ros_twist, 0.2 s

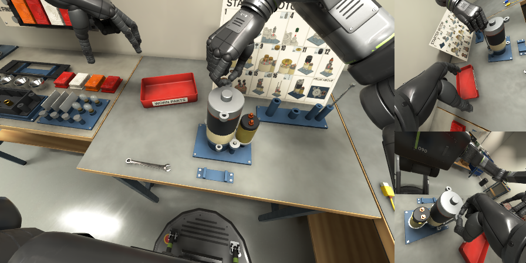R 438 9 1018, -9 8 -99, -75 65 12, 1, tips 18 34 106, 19 57 107, 7 43 73, -10 40 65, -21 39 59. L 458 278 1064, 0 -1 -100, -57 82 -1, 94, tips 15 8 124, 24 -101 125, 6 -102 125, -10 -41 66, -21 -39 59. Base. Camera 140 17 1267, 53 11 -84, 17 -98 -2

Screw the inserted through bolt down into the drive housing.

right_twist: {linear: {x: 0.008, y: -0.005, z: 0.001}, angular: {x: -0.02, y: -0.01, z: -2.04}}
right_gripper: {position: 0.000}
right_thumb: {thumb_x: 0.000, thumb_y: 0.000, thumb_z: 0.000}
right_index: {index_x: 0.000, index_y: 0.000, index_z: 0.000}
right_middle: {middle_x: 0.000, middle_y: 0.000, middle_z: -0.007}
right_ring: {ring_x: 0.000, ring_y: 0.000, ring_z: -0.006}
right_little: {little_x: 0.000, little_y: 0.000, little_z: -0.007}
left_twist: {linear: {x: 0.001, y: -0.003, z: 0.001}, angular: {x: 0.00, y: 0.00, z: 0.00}}
left_gripper: {position: 0.094}
left_thumb: {thumb_x: 0.000, thumb_y: 0.000, thumb_z: 0.000}
left_index: {index_x: 0.000, index_y: 0.000, index_z: 0.000}
left_middle: {middle_x: 0.000, middle_y: 0.000, middle_z: 0.000}
left_ring: {ring_x: 0.000, ring_y: 0.000, ring_z: 0.000}
left_little: {little_x: 0.000, little_y: 0.000, little_z: 0.000}
cmd_vel: {linear: {x: 0.000, y: 0.000}, angular: {z: 0.00}}
